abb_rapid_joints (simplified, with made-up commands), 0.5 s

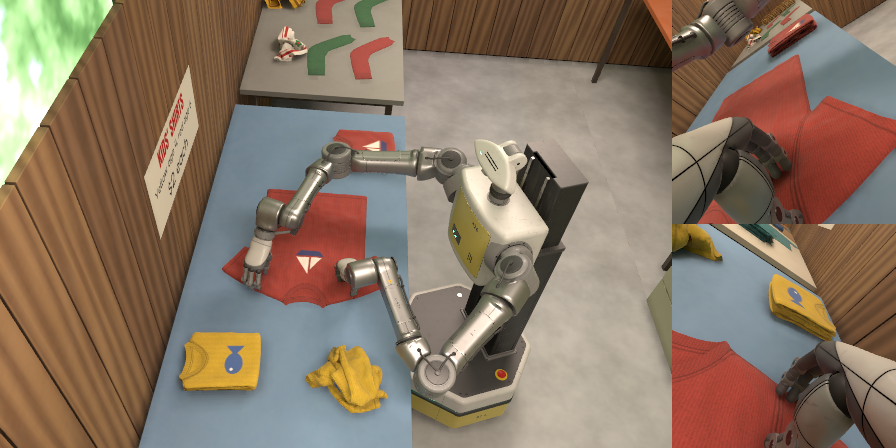R joints 75 43 -62 83 81 -58 4, 777 -95 17, 0 0 -100, 65 76 0, 44, tips 14 20 134, 25 81 135, 7 81 135, -11 82 131. L joints 64 45 -52 125 85 -69 -2, 509 3 17, 0 0 -100, 0 100 0, 45, tips 14 -20 134, 25 -81 135, 6 -81 135, -11 -82 131. Torso joints 502. Base. Camera 946 1076 1590, -22 -63 -74, -96 29 4
T_ROB_R: MoveAbsJ [75.1,43.0,-61.9,82.8,81.2,-58.3,4.1], v10, fine, tool0;
T_ROB_R: g_MoveTo 44.1;
T_ROB_R: Set_thumb [13.6,20.4,134.2];
T_ROB_R: Set_index [25.3,80.9,135.3];
T_ROB_R: Set_middle [6.8,80.6,135.4];
T_ROB_R: Set_ring [-11.1,82.2,131.3];
T_ROB_L: MoveAbsJ [63.8,45.1,-51.8,125.3,85.3,-68.8,-2.3], v10, fine, tool0;
T_ROB_L: g_MoveTo 45.0;
T_ROB_L: Set_thumb [13.6,-20.0,134.1];
T_ROB_L: Set_index [25.0,-81.2,135.2];
T_ROB_L: Set_middle [6.3,-81.3,135.2];
T_ROB_L: Set_ring [-11.0,-82.1,131.3];
Set_torso [502.3];
Set_base [0.0,0.0,0.0];

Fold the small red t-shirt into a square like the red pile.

T_ROB_R: MoveAbsJ [74.9,42.7,-62.0,82.4,81.2,-58.2,3.8], v10, fine, tool0;
T_ROB_R: g_MoveTo 45.5;
T_ROB_R: Set_thumb [13.6,21.2,134.0];
T_ROB_R: Set_index [24.5,80.1,135.3];
T_ROB_R: Set_middle [6.7,80.9,135.3];
T_ROB_R: Set_ring [-11.1,80.6,131.3];
T_ROB_L: MoveAbsJ [63.4,44.9,-52.1,125.1,85.0,-68.7,-2.6], v10, fine, tool0;
T_ROB_L: g_MoveTo 45.3;
T_ROB_L: Set_thumb [13.6,-20.9,133.8];
T_ROB_L: Set_index [24.8,-80.7,135.8];
T_ROB_L: Set_middle [6.3,-82.0,135.4];
T_ROB_L: Set_ring [-11.1,-80.5,131.3];
